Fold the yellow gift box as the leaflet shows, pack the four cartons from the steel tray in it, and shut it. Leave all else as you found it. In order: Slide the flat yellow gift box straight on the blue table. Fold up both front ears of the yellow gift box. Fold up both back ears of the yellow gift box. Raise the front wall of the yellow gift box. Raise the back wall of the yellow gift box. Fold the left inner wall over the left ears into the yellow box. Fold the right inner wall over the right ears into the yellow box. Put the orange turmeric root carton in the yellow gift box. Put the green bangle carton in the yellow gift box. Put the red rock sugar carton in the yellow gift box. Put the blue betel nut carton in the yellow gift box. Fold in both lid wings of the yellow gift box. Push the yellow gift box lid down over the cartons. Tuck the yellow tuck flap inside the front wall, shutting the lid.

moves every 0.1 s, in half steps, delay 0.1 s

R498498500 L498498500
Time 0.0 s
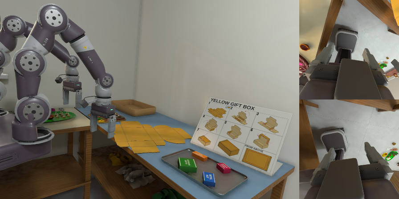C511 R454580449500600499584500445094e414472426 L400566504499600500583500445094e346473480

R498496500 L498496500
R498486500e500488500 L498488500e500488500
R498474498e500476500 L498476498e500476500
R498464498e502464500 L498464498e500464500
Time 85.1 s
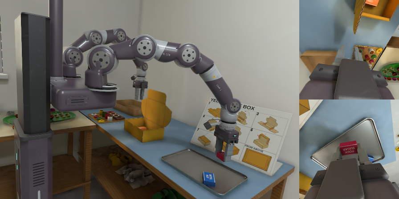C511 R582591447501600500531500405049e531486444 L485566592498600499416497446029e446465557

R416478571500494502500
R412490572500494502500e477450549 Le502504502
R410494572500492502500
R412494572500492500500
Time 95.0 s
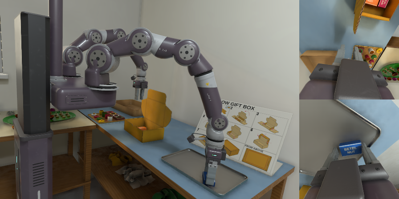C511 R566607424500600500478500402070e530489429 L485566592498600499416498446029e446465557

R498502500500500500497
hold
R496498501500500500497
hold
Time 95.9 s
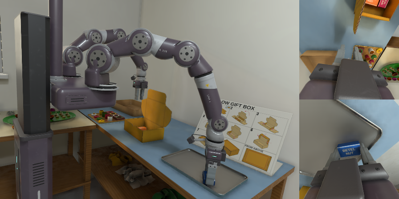C511 R566607424500600500478500402063e530490429 L485566592498600499416498446029e446465557

R498478500
R496454501
R494424503500496498500
R482418522500488500500
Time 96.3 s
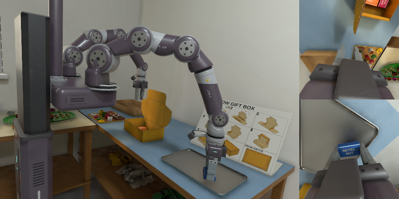C511 R566598424500600500479500402063e528482429 L485566592498600499416497446029e446465557

R461436552500482500500
R444460578500478502500
R436480590500476502500
R434492592500476500500
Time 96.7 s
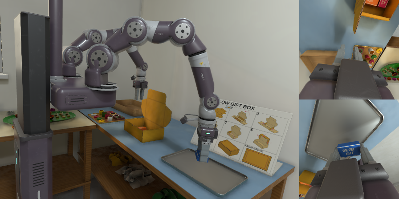C511 R556589438500600500494500400063e524470438 L485566592498600499416497446029e446465557

R433496595500476500500
R432494593500478502500
R431494595502476502500
R433494595502476502500
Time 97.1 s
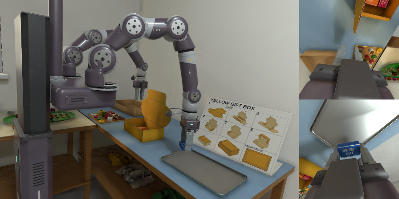C511 R543588458501600500511500401063e518465453 L485566592498600499416498446029e446465557

R432494593500476502500
R433494595500476500500
R431496595502476500500
R432496593502478502500
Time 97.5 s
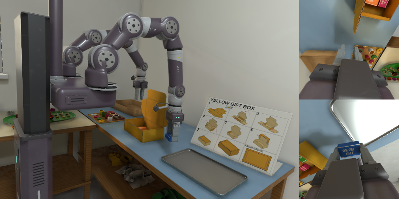C511 R529587478501600499528499404063e510463468 L485566592498600499416498446029e446465557

R433496595502478502500
R433496595502476502500
R433496595502476502500
R433498595500476502500
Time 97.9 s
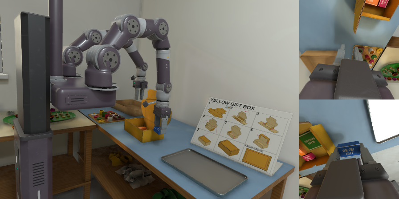C511 R516586497500600500543500410063e500463482 L485566592498600499416498446029e446465557

R434498592500478502500
R433498595502482502500
R433500595
R445506576
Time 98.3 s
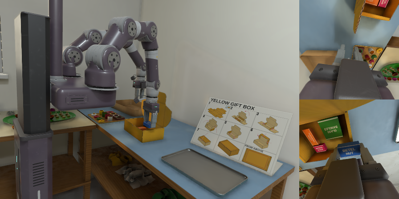C511 R503586517500600500554499416063e488465494 L485566592498600499416498446029e446465557

R468512543
R485514517
hold
hold
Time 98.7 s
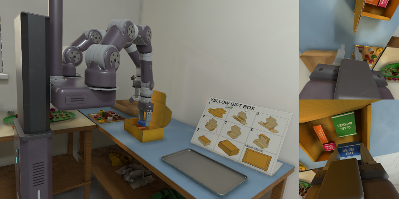C511 R499589523500600500554500416063e485468498 L485566592498600499416498446029e446465557

hold
hold
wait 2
R502500498
hold
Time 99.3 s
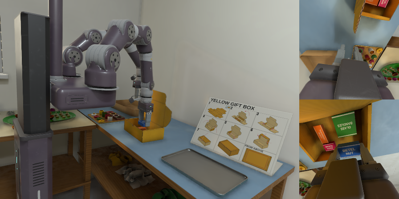C511 R499589523500600500554500416063e485468498 L485566592498600499416498446029e446465557

hold
hold
R495534497
R493568495
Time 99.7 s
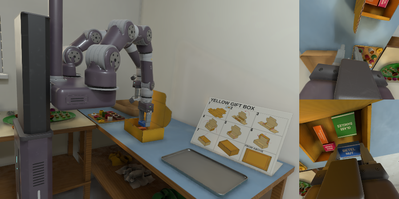C511 R499592523500600500554500416063e486470499 L485566592498600499416498446029e446465557

R495574493
R499558496
R500542498
R498530498
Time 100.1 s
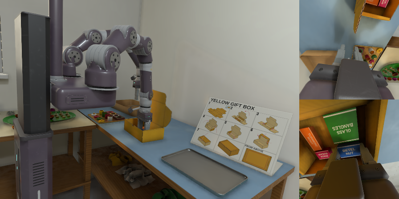C511 R498605522500600500554500416063e487482502 L485566592498600499416498446029e446465557

R498516498
R500508498500498498511
hold
R500498498500500500500
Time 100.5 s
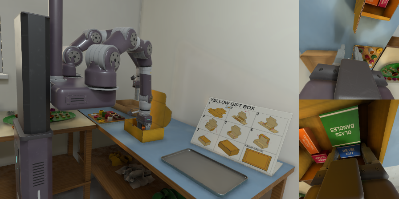C511 R498608523500600500555500416074e487484503 L485566592498600499416498446029e446465557

hold
hold
R500492498
R500480498
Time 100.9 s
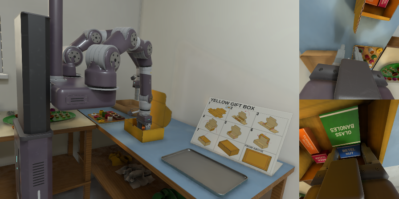C511 R498607523500600500554500416074e487484503 L485566592498600499416498446029e446465557

R500446498
R504412497
R514398487
R528408474500496500497
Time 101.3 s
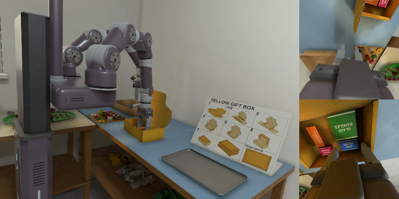C511 R499592522500600500554500416074e486470498 L485566592498600499416498446029e446465557

R542432455500478500500
R555452438498456500497
R556464434498436500500
R555466436498420500497
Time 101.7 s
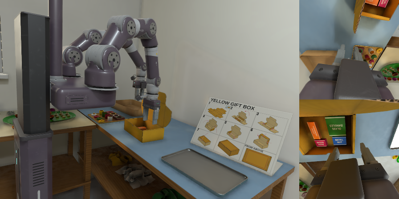C511 R510580511500600501576501435068e492459488 L485566592498600499416497446029e446465557

R553468439498416498500
R556468440498416498497
R561468449498414500500
R568468464500412500497 L501498494
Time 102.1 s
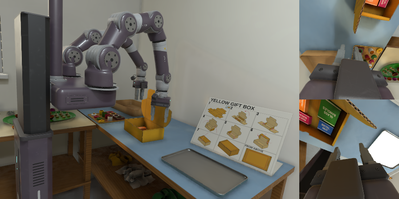C511 R521574499499600500600501491062e498454478 L485566592498600499416498446029e446465557

R575472485500414500500 L510502478
R575476510500418498497 L517504460
R564480536500436498500 L515504462500502502500
R547482554500456498497 L508502476
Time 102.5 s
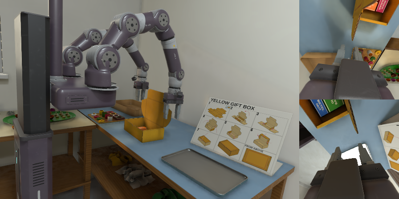C511 R536569501499600500589501546056e503456476 L488567586497600499416497447029e448464554

R518488550500478500500 L502500489
R496494531500494500497
R491498514
R494498503500502498497
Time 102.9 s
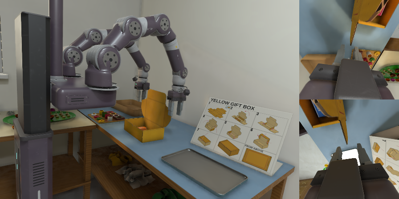C511 R538568508498600499584502555050e503458479 L488567585497600499415497447029e448464553

hold
R500498498502500500497
hold
R498498498500500500497
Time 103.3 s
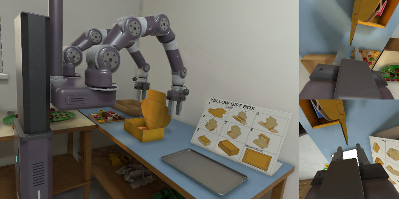C511 R538568508499600500584501554044e503458479 L488567585497600499415497447029e448464553

hold
R498498498500500500497
hold
R500498498500500500497
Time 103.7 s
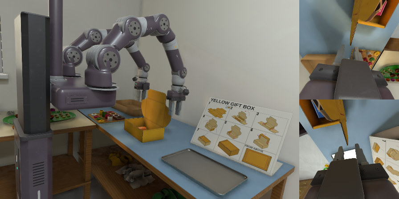C511 R538568508499600499584501554038e503458479 L488567585497600499415497447029e448464553

hold
R498498498500500500497
hold
R492498510500500500496 L506498487500498500497
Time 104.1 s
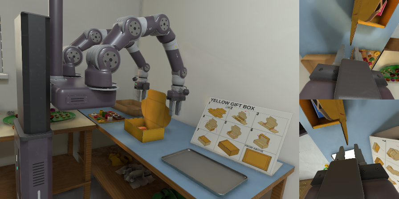C511 R538568508499600499584501554032e503458479 L488567585497600499415497447029e448464553

R479496529 L518498468500496502500
R476496533498502500496 L521498461500494502496
R482498524 L513498473
R490498512500500500496 L506498487500500500496
